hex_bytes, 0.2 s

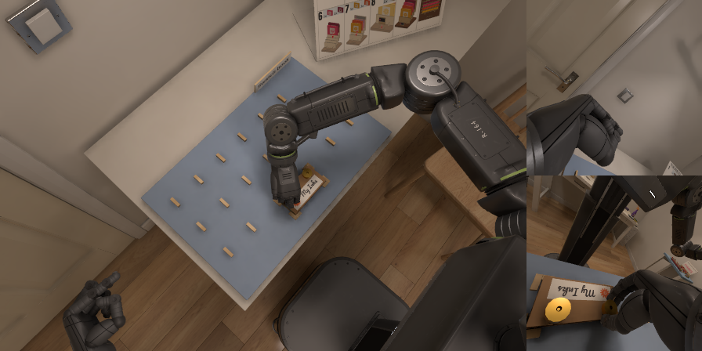R 86 820 244, 0 100 -1, 21 -1 -98, 20, tips 13 22 105, 20 55 105, 6 54 105, -8 34 55, -18 32 50. L -195 528 27, 47 -1 88, 88 -1 -47, 0, tips 18 -37 67, 15 -40 105, 5 -37 63, -8 -34 56, -19 -32 50. Camera 868, 3 94 33, 100 -3 0

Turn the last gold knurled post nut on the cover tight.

800800800800800800F738068887C97FB7BA7EA7F77BA7E88018097EF80B80D7ED800800801800800800FFF800800800800800800800800800800800800800800800
